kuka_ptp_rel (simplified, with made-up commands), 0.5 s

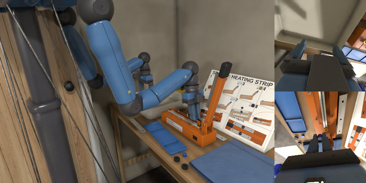R joints 4 8 104 -11 -112 86, 468 -280 908, -2 -17 -98, 100 -7 -1, 17. L joints -12 10 103 0 -113 12, 478 134 913, 0 0 -100, 0 -100 0, 94. Torso joints 733. Base. Camera -166 -844 1347, 48 81 -34, 84 -53 -8

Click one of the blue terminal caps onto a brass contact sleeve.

R: PTP_REL {A1 0.32, A2 3.01, A3 -3.70, A4 0.04, A5 0.72, A6 -0.19}
R: GRIP(0.0)
L: PTP_REL {A1 0.04, A2 0.04, A3 -0.10, A4 0.02, A5 0.04, A6 -0.03}
